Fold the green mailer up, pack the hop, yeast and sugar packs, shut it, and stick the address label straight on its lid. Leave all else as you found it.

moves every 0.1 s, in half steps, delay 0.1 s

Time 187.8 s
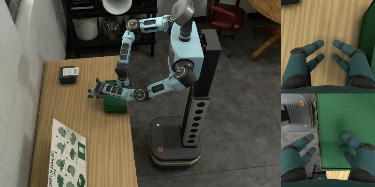C551 R471882570495600500400495492059t518462631i519538632m481537632r481462631e490798639 L420891566467585540594528517014t519516630i519485630m481486630r481515630e507826513

R522442526497504528500t500507500i500490499m500490499r500511499 L523430428454506505500t500497499i500504499m500504499r500496499
R513454530498502522500t500502500i500498500m500498500r500502500 L533440427456502505500t500498501i500502501m500501501r500499501
R503466530498502518500t500505500i500493499m500493499r500507500 L541450429462498503500i500502501m500502501r500498501
R497476528500500514500t500502500i500498500m500498500r500502500 L547464435468494503500t500498501i500502501m500502501
R495478528500500514500t500505500i500492499m500492499r500508499 L551474439474490502500t500496501i500503501m500503501r500497501
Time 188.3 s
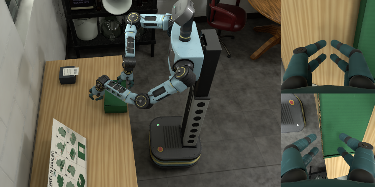C551 R473873576480598498402480494044t518469631i519529631m481529631r481470631e491792648 L425879552464592515593535507007t519512631i519489630m481489631r481512630e508825499

R495480528500500514500t500501500i500498500m500499500r500502500e504478524 L557482445480488502500t500496500i500504500m500504500r500497500
R495480528500500514500t500504499i500493499m500494499r500507499 L561484447484486504500t500495500i500504500m500504500r500496500
R495480528500500514500t500501500i500499500m500499500r500501500 L571484443486486506500t499495500i500505500m500505500r500496500
R495480528500500514500t500504499i500494499m500494499r500506499 L577484439490484508500t499496500r500496500
R495480528500500514500t500504501i500499501m500499501r500501501 L565488449492488506500t500497500r500496500
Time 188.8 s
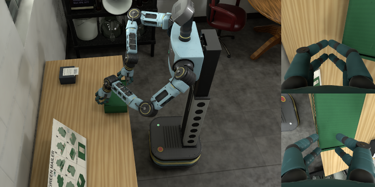C551 R472869581470595498405470494035t518473630i519524630m481524630r481476630e492788653 L437876540459591501591540511000t518507632i519493631m481494631r481508631e516828486

R495480528500500512500i500497501m500497501r500503501 L545492465496492504500t500496498i500504498m500504498r500497498
R493480528498500512500t500503501i500498501r500502501 Lt500495498i500507497m500506497r500495498
R493482530498500512500t500505500i500496500m500496500r500504500 L510498494t500495498r500495498
R493482530500500514500t500505500i500496500r500504500
R494482526500500514500t500502500r500502500
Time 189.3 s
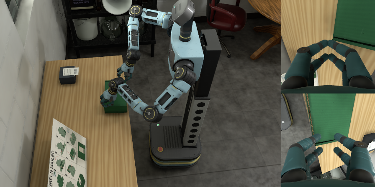C551 R470865587462592498408462494024t518480631i519520631m481520631r481480631e494786659 L443875535458591499590542514000t519505631i519493631m481495631r481507631e519828481

R498486518t500504499i500492498m500492498r500508498 Lt500496498i500506497m500505498
Rt500502499i500498499m500497499r500502499
Rt500505498i500494498m500494498r500507498
Rt500500501i500503501m500503501r500497501 Lt500497498
Li500505498
hold
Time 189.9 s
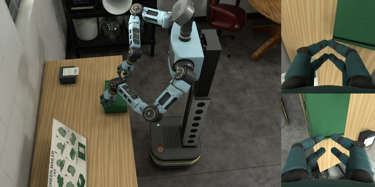C551 R469864589458591498409458494015t518483630i519515630m481515630r481485630e495785661 L443875535458591499590542514000t519506631i519493631m481495631r481507631e519828481

Rr500498501 Lr500496498
Lm500504498
L502498502t500497499
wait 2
Li500504498
hold
Lt500497499
hold
B503496504
Lt500498498 B510487515
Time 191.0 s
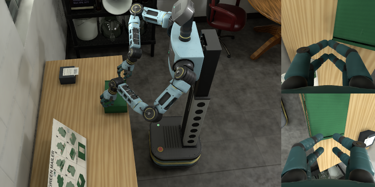C551 R469864589458591498409458494019t518482631i519518631m481518631r481482631e495785661 L443875535458591499590542514000t519506631i519493631m481494631r481507631e519828482

Lr500497498 B517477527
Li500504498 B521473531
Lt500498499 B517478525
B509489512
R510494494500500502500
